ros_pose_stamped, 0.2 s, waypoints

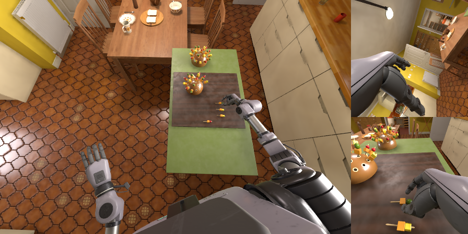R 440 -491 39, 24 52 -82, 76 -63 -17, 15, tips 15 26 124, 22 67 125, 5 44 74, -11 40 66, -27 38 59. L 331 315 261, 68 42 -61, -73 29 -62, 96, tips 15 12 123, 26 -105 124, 5 -106 125, -16 -106 122, -40 -102 103. Base. Camera 209 -18 840, 29 -11 -95, -35 -94 0
right_pose: {position: {x: 0.4395, y: -0.4915, z: 0.0389}, orientation: {x: -0.872, y: -0.385, z: -0.227, w: 0.199}}
right_gripper: {position: 0.0147}
right_thumb: {thumb_x: 0.0150, thumb_y: 0.0256, thumb_z: 0.1245}
right_index: {index_x: 0.0223, index_y: 0.0669, index_z: 0.1253}
right_middle: {middle_x: 0.0050, middle_y: 0.0437, middle_z: 0.0740}
right_ring: {ring_x: -0.0113, ring_y: 0.0399, ring_z: 0.0658}
right_little: {little_x: -0.0271, little_y: 0.0379, little_z: 0.0590}
left_pose: {position: {x: 0.3308, y: 0.3147, z: 0.2605}, orientation: {x: -0.593, y: 0.672, z: -0.076, w: 0.438}}
left_gripper: {position: 0.0960}
left_thumb: {thumb_x: 0.0150, thumb_y: 0.0120, thumb_z: 0.1231}
left_index: {index_x: 0.0259, index_y: -0.1054, index_z: 0.1244}
left_middle: {middle_x: 0.0050, middle_y: -0.1062, middle_z: 0.1253}
left_ring: {ring_x: -0.0161, ring_y: -0.1063, ring_z: 0.1217}
left_little: {little_x: -0.0397, little_y: -0.1020, little_z: 0.1032}
base: {forward: 0.0000, left: 0.0000, turn_left: 0.000}

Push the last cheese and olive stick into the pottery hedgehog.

right_pose: {position: {x: 0.4419, y: -0.4851, z: 0.0223}, orientation: {x: -0.872, y: -0.386, z: -0.228, w: 0.195}}
right_gripper: {position: 0.0036}
right_thumb: {thumb_x: 0.0150, thumb_y: 0.0346, thumb_z: 0.1245}
right_index: {index_x: 0.0220, index_y: 0.0605, index_z: 0.1253}
right_middle: {middle_x: 0.0050, middle_y: 0.0438, middle_z: 0.0738}
right_ring: {ring_x: -0.0114, ring_y: 0.0398, ring_z: 0.0658}
right_little: {little_x: -0.0271, little_y: 0.0379, little_z: 0.0578}
left_pose: {position: {x: 0.3310, y: 0.3147, z: 0.2601}, orientation: {x: -0.592, y: 0.672, z: -0.076, w: 0.438}}
base: {forward: -0.0001, left: -0.0001, turn_left: 0.000}
